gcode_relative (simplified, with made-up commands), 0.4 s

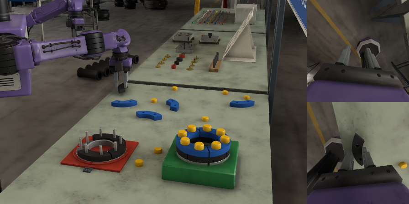R 510 122 37, 0 0 -100, 91 -41 0, 29. L 351 421 182, 0 0 -100, 26 -97 0, 44. Base. Camera 198 -1514 595, 25 90 -36, 96 -27 0

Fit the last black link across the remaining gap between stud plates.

T1 G91 G1 X-25.7 Y-60.6 Z48.8 A0.0 B0.4 C-1.1 S0.0
